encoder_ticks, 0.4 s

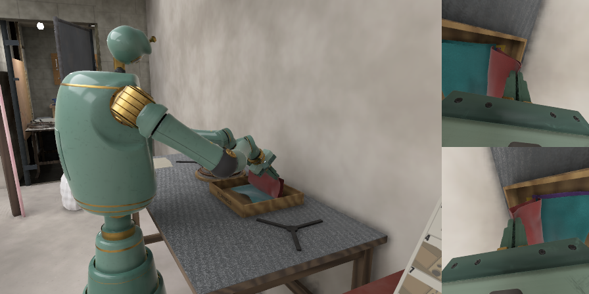R joints 56 18 -64 78 37 -77 -11, 645 -104 127, 70 1 -71, -71 -1 -70, 2. L joints 58 17 -67 78 37 -79 -5, 642 94 129, 71 2 -71, 71 2 71, 2. Torso joints 381. Base. Camera -97 -1154 540, 41 89 -22, 91 -42 -1
2689,2255,1321,2938,2470,1176,1922,2,2711,2240,1284,2933,2474,1146,1988,2,381,0,0,2048

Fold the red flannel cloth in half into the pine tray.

2646,2273,1311,2982,2432,1172,1957,1,2679,2261,1259,2975,2444,1142,2032,2,381,0,0,2048
